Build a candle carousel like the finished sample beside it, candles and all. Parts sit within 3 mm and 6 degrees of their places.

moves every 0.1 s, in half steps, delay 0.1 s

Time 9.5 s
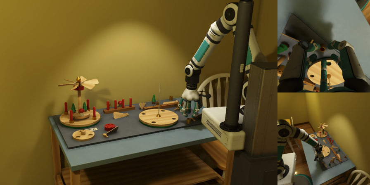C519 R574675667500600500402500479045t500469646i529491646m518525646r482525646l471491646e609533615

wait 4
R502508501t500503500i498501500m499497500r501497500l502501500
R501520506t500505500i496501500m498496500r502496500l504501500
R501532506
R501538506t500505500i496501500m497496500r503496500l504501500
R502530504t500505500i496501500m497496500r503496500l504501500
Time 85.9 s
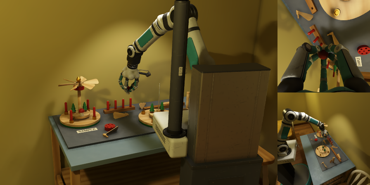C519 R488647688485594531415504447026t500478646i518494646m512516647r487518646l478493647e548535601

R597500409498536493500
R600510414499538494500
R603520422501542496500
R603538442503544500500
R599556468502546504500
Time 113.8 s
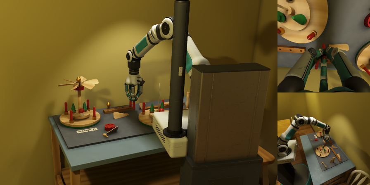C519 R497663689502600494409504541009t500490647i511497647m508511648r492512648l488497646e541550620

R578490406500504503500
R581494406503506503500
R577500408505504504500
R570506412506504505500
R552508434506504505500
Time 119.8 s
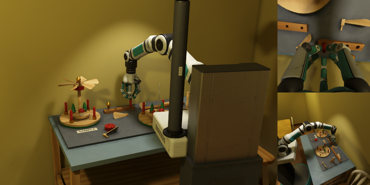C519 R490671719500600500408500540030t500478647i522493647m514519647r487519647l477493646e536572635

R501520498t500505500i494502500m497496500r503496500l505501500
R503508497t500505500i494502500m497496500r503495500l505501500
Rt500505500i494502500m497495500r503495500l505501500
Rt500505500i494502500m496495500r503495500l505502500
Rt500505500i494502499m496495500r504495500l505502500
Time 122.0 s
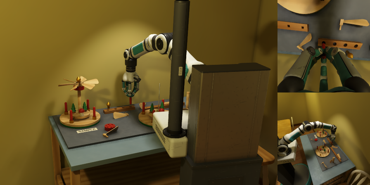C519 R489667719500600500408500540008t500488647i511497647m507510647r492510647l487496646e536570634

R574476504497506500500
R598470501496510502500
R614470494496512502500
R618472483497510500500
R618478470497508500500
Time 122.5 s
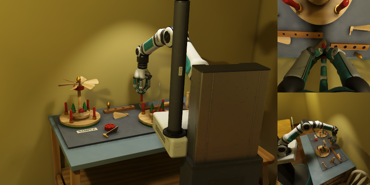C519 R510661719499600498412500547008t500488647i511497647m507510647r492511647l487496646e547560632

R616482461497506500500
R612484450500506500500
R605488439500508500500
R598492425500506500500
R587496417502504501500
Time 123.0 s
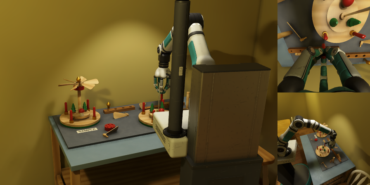C519 R540657707498600497415500553008t500488647i511497647m507510647r492510647l487496646e561544622

R569502404504500501500
R547512396506496499500
R520522394506492499500
R496528401506488499500
R486524423504488501500
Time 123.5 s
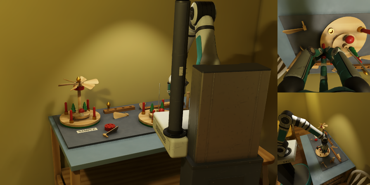C519 R555659682497600502414496552008t500488647i511497647m507510647r492510647l487496646e569531603

R487516450503492500500
R494508476500496500500
R498502493
hold
hold
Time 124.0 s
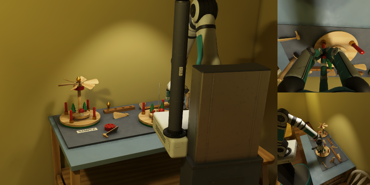C519 R552664670497600504411495546008t500488647i511497647m507510647r492510647l487496646e568529597

hold
hold
R503502497
R503508497
R504510498
R503510500
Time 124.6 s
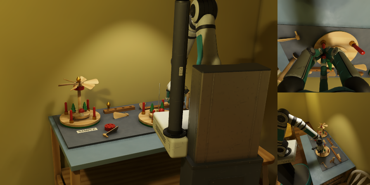C519 R552665670497600504411495546008t500488647i511497647m507510647r492510647l487496646e568529598

R501508498
R501508498
R503510497
R501510498
R501510498
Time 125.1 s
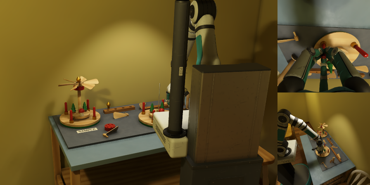C519 R552668670497600503411495546008t500488647i511497647m507510647r492510647l487496646e568530600

R501508498
hold
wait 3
Ri484505490m491486490r510484489l514504492
hold
hold
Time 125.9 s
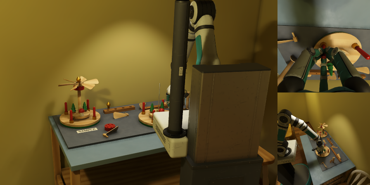C519 R552670670497600504411495546008t500488647i511497647m507510647r492510647l487496646e567531602

Rt500506497i491503495m495492495r506491495l508503496
R503496500t500501500i499500500m499499500r501499500l501500500
Rt500499500i501500500m500501500r500501500l499500500
hold
Rt500499499i501500499m500501499r500500499
Rm501501499r499501499l499500499
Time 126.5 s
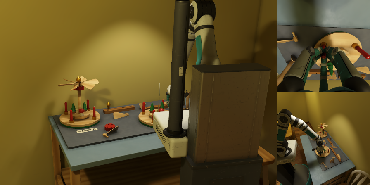C519 R552669670497600504411495546012t500486647i512496648m508511647r491512648l486495647e567530601

R503494497t500496499i504499499m503504499r497503499l496499499
R501488498t500492500i508497500m505507500r495507499l491497500
R503472503t500490500i511496500m506508500r494508499l489496500
R508458512498500499500t500489500i512496500m507509500r494509500l488496500
R522452533496502499500t500492500i509497500m505507500r495507500l492497500
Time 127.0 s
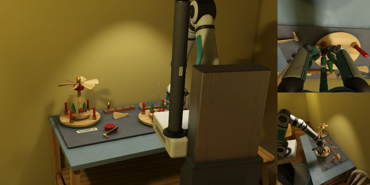C519 R552666671497600504411495546026t500479647i519494647m512517646r487517646l479493646e568530600

R535454558493502499500
R549462582491504498500l499500500
R556474598493506496500t500499500
R559482604l501500500
R559484601500504497500
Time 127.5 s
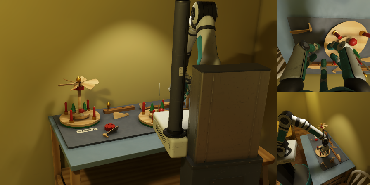C519 R562656688498600498413500549042t500471647i527491647m517523646r483524646l472491646e571533607

R559486595503504497500
R554490589504504498500
R542494569506504499500
R528498544506502499500
R513498519
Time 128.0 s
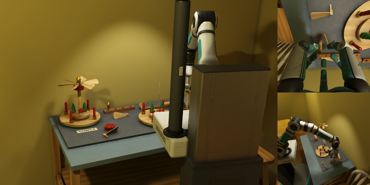C519 R577653713500600498415501552042t500471646i528491647m517523646r483524646l472491646e575544623

R505498504
hold
hold
hold
R498510499t500503500i497501500m498497500r502498500l502501500
R501522498t500505500i495502500m497496500r503497500l503502500
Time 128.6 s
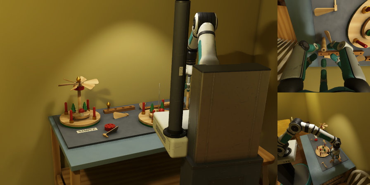C519 R579653716500600500415500552042t500471646i528491647m517523646r483524646l472491646e576545624

R501536498500502500500r503497500l504502500
R501542498t500505500i495502500m497496500r503496500l504501500
R501538498t500505500i495502500m497496500r502496500l504501500
R501522498t500505500i495502500m497496500r502496500l504501500
R501508498t500505500i495502500m497496500r503496500l504501500
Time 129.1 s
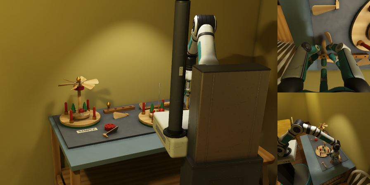C519 R578662716500600500415500553030t500478647i522493647m513518647r486520646l477492646e576548628

Rt500505500i494502500m497496500r503496500l504501500
Rt500505500i494501500m497496500r503496500l504501500
Rt500505500i494502499m497496500r503496500l504502500
Rt500505500i494502499m497495500r503496500l504502500
Rt500505500i494502500m497495500r502498500l504502500
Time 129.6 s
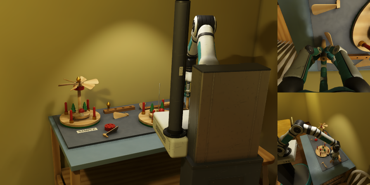C519 R579664716500600500415500553016t500485647i514495647m509513647r490514647l482494646e576549628

Rt500500499i499500499m500499499r500500499l504501500
R501498498t500503499i497501498m498497498r502497498l502500499
R501490498t500507496i491503494m494492494r506491495l507502496
R501478498t500511494i486505491m491487491r509487492l512504492
R500462497t500509495i487504493m492489493r508489494l510503494
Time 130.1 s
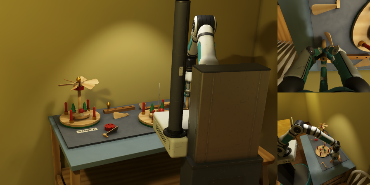C519 R579663716500600500415500553014t500487647i513496647m508512647r490514647l485495647e576548628

R500454497i488504494
R501458498i489504494
R501472498
R501486498
hold
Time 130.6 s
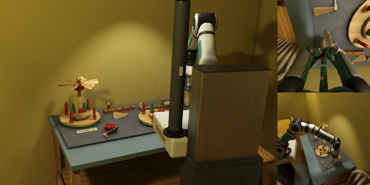C519 R578654716500600500415500553013t500487647i512496647m508511647r490513647l485495646e576545624

R501498498
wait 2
R490484490500498500500
R475466477500496500500
R455444460498494499500
R437428448497492500500
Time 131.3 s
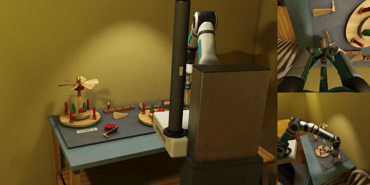C519 R576650714500600500414500551013t500487647i512496647m508511647r490513647l485495646e575543621

R426420439497490500500
R424418435497490500500t500509495i487505492m493487492r510488492l511504494
R428416433498490499500t500511494i486506491m492486491r510487491l512504493
R433412434498488499500i484506490m491485490r511486490l514505492
R436410434497488500500
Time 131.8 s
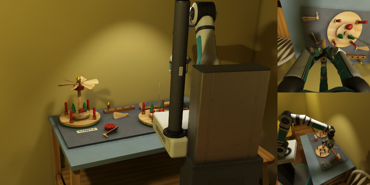C519 R557629698501600499410501544012t500487647i512496647m508511647r491513647l485496646e569531604

R434412435499490502500i485506490
R430422437502490501500
R426434442503490503500
R438458456503494505500
R456478474503496505500
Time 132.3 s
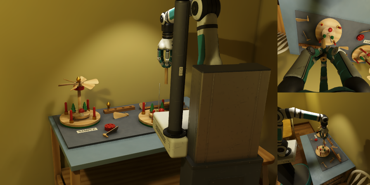C519 R537608681501600500406501535012t500487647i511496647m508511647r491513647l485496646e568525586

R479492488t500510495i487506492m493487492r509488492l511503494
Rt500508496i489505494m494489494r508489493l509503495
R503498500499500502500
hold
hold
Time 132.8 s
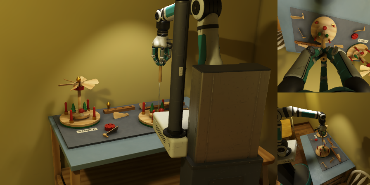C519 R531605678499600502406498533012t500487647i512496647m508511647r491513647l485496646e568524583

hold
R503502497
R503506497
R501508498
R501510498
R501510498
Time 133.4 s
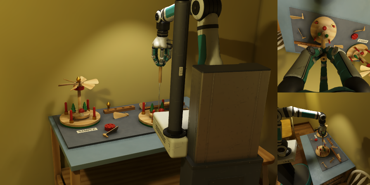C519 R531607678499600502406498533012t500487647i512496647m508511647r491513647l485496646e568525583

R504508498
R504508498
R504510498
Ri489506493m493489493r507489493l509502495
R501502498
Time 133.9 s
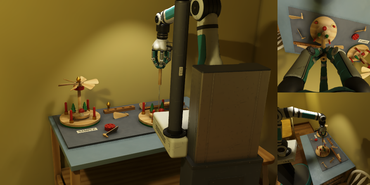C519 R531610678499600501406498533012t500487647i512496647m508511647r491513647l485496646e567525584

hold
hold
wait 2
R504500498
R504510498
R504526498
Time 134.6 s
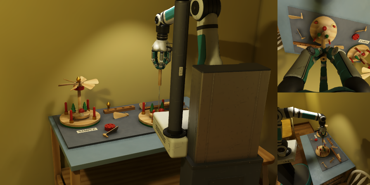C519 R531611678499600502406498533012t500487647i512496647m508511647r490513647l485495646e567525584

R503550500
R503570500
R501580498
R503582497
R503584497t500510495i487506492m493487492r509489492l510504494
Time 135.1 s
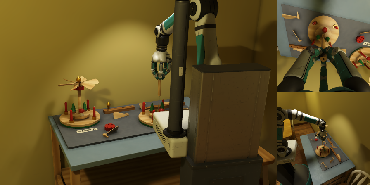C519 R531628678499600501406498533012t500487647i512496647m508511647r490513647l485495646e566526588

R504580498t500509495m494488493l510503495
R503566500t500510494i486506491m493487491r510488492l511504494
R503548497t500511494i485507490m492486490r510487491l513504493
R503528497t500509495i489506493m494489493r508490493l509503495
R503514497
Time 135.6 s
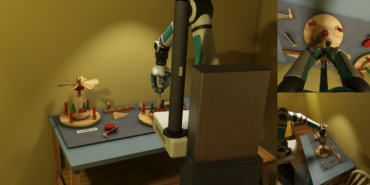C519 R531646678499600501406498533012t500487647i511496647m508511647r491513647l485495646e563529596

hold
hold
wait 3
R503496500t500504498i494503497m497494497r504495497l505501498
Rt500499500i499500500m500499500r500499500l501500500
Ri501500500m500501500r500501500l499500500
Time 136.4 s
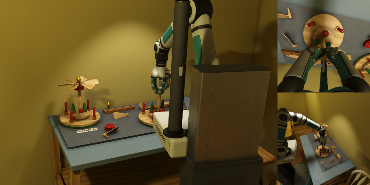C519 R531647678499600502406498533013t500487647i512496647m508511647r490513647l485495646e562529597

Rm500501500r500501500
Rt500500499i501500499m500501499r500501499l499500499
R501496498t500499499i501500499m501501499r499501499
R501490498t500494499i505499499m503504499r497504499l495498499
R501480498t500491500i509497499m505507499r495506499l492497500
R504460498t500489500i511496500m506508500r494508500l489496501
